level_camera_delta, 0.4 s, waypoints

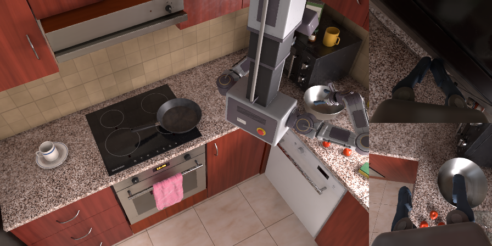R 641 1285 1205, -34 65 68, 70 -31 65, 72. L 577 1301 1687, 35 78 52, 83 0 -56, 0. Base. Camera 1536, -5 77 64, 100 6 0

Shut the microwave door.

R505498502500500500500 L488500494502500499540 B501500499
